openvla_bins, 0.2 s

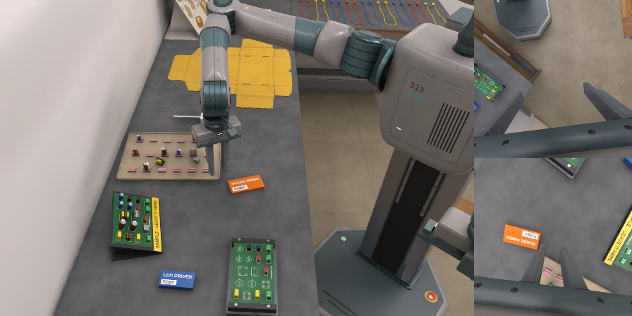R -56 31 1234, 0 73 68, -93 26 -28, 30. L 345 230 678, 0 73 68, 73 47 -50, 128. Base. Camera 992, 1 -73 -68

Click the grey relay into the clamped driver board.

107 104 157 128 164 163 59 128 128 128 128 128 128 255 128 128 128
